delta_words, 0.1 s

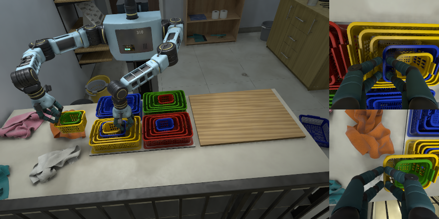R -530 620 611, 9 100 -1, 99 -9 7, 0, tips 19 -6 130, 19 7 130, -19 8 130, -19 -6 130. L -232 716 636, -5 100 0, -100 -5 -7, 6, tips 19 11 131, 19 -11 131, -19 -11 131, -19 11 131. Base. Camera 806, -4 70 72, 100 5 0

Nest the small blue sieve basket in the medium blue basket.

R right 0t500517491i500467476m500467476r500530480 L right 0 close 6t500496500i500505500m500505500r500495500 B500500500
